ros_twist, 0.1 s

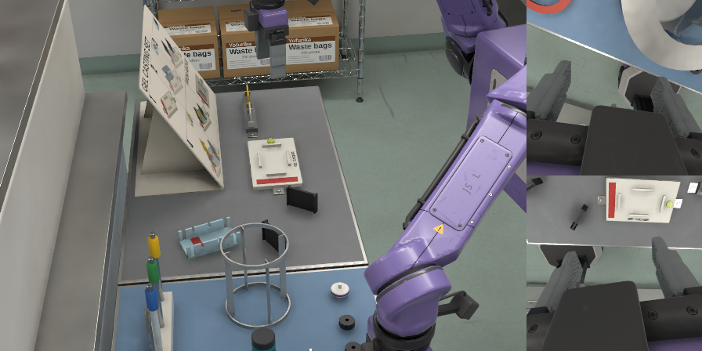R 418 -431 296, 0 0 -100, 0 -100 0, 82. L 520 387 226, 0 0 -100, 0 -100 0, 94. Base. Camera 851 1001 1046, -23 -79 -56, -95 30 -4

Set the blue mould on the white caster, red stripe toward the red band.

right_twist: {linear: {x: 0.131, y: 0.124, z: -0.140}, angular: {x: -0.01, y: 0.00, z: 0.02}}
right_gripper: {position: 0.082}
left_twist: {linear: {x: 0.000, y: 0.000, z: 0.000}, angular: {x: 0.00, y: 0.00, z: 0.00}}
left_gripper: {position: 0.094}
cmd_vel: {linear: {x: 0.000, y: 0.000}, angular: {z: 0.00}}
